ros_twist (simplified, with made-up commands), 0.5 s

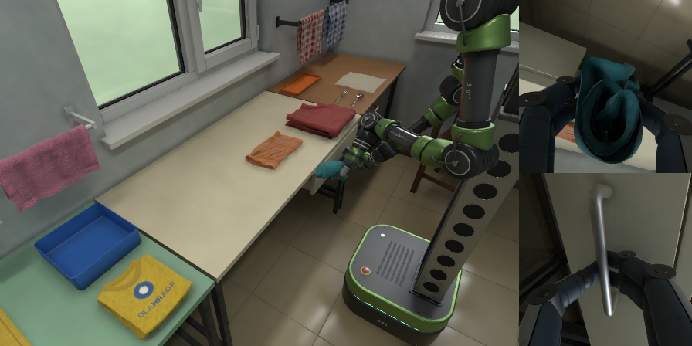R 436 -129 52, 96 -1 -27, 27 0 96, 0, tips 0 -7 143, 12 2 144, -12 2 144. L 350 185 207, 42 0 -91, -25 96 -12, 22, tips 0 20 145, 12 -20 147, -12 -19 147. Base. Camera 42 1145 979, 46 -64 -62, -82 -57 -3

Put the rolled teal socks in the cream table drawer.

right_twist: {linear: {x: -0.011, y: -0.001, z: -0.002}, angular: {x: 0.00, y: 0.04, z: 0.00}}
right_gripper: {position: 0.000}
right_thumb: {thumb_x: 0.000, thumb_y: 0.000, thumb_z: 0.000}
right_index: {index_x: 0.000, index_y: 0.000, index_z: 0.000}
right_middle: {middle_x: 0.000, middle_y: 0.000, middle_z: 0.000}
left_twist: {linear: {x: 0.000, y: 0.000, z: 0.000}, angular: {x: 0.00, y: 0.00, z: 0.00}}
left_gripper: {position: 0.023}
left_thumb: {thumb_x: 0.000, thumb_y: 0.003, thumb_z: 0.000}
left_index: {index_x: 0.000, index_y: 0.000, index_z: 0.000}
left_middle: {middle_x: 0.000, middle_y: 0.000, middle_z: 0.000}
cmd_vel: {linear: {x: 0.000, y: 0.000}, angular: {z: 0.000}}
